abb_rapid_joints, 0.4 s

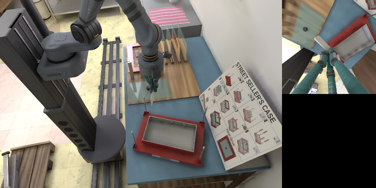R joints 2 34 28 120 -9 37 62, 477 -191 219, 0 1 -100, 95 -31 0, 7. Torso joints 880. Base. Camera 444 -745 875, -3 63 -77, 99 -8 -10
MoveAbsJ [2.0,33.8,28.3,119.7,-9.0,37.5,61.9], vmax, fine, tool0;
g_MoveTo 7.1;
Set_torso [880.0];
Set_base [0.0,0.0,0.0];

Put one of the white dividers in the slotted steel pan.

MoveAbsJ [9.1,34.5,41.1,110.4,-8.8,33.0,59.1], vmax, fine, tool0;
g_MoveTo 0.3;
Set_base [0.0,-0.1,0.0];
